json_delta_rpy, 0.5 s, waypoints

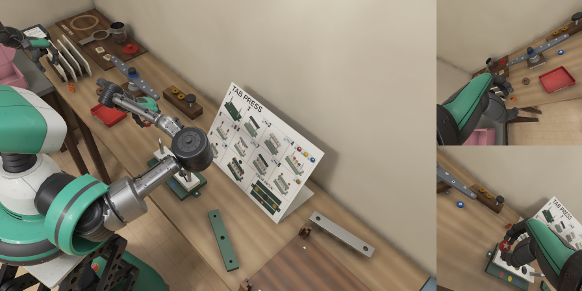R 454 -34 180, 0 0 -100, 95 -30 0, 23, tips 15 25 124, 24 64 126, 6 61 125, -10 43 56, -22 41 51. L 438 410 257, 0 0 -100, -100 -1 0, 37, tips 15 -20 124, 24 -73 126, 7 -73 126, -10 -40 66, -22 -39 60. Base. Camera -145 -690 1064, 55 33 -77, 52 -85 0

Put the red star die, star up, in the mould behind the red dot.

{"right": {"position": {"x": -0.2, "y": 1.0, "z": 0.1}, "rotation": {"roll": -0.1, "pitch": 0.0, "yaw": 0.0}, "grip": 0.08, "thumb": {"thumb_x": 1.1, "thumb_y": 9.6, "thumb_z": -2.1}, "index": {"index_x": -1.2, "index_y": -7.1, "index_z": -2.0}, "middle": {"middle_x": 0.0, "middle_y": -3.2, "middle_z": -1.2}, "ring": {"ring_x": -0.1, "ring_y": 0.2, "ring_z": -0.3}, "little": {"little_x": 0.4, "little_y": 0.0, "little_z": 0.0}}, "left": {"position": {"x": -0.2, "y": 1.0, "z": -0.3}, "rotation": {"roll": -0.1, "pitch": 0.0, "yaw": 0.0}, "thumb": {"thumb_x": 0.1, "thumb_y": 0.3, "thumb_z": 0.0}, "index": {"index_x": 0.0, "index_y": 0.1, "index_z": 0.0}, "middle": {"middle_x": 0.0, "middle_y": -0.5, "middle_z": 0.0}, "ring": {"ring_x": -0.1, "ring_y": -0.2, "ring_z": -0.5}, "little": {"little_x": 0.1, "little_y": 0.4, "little_z": -0.1}}, "base": {"forward": -11.4, "left": -83.2, "turn_left": -0.1}}
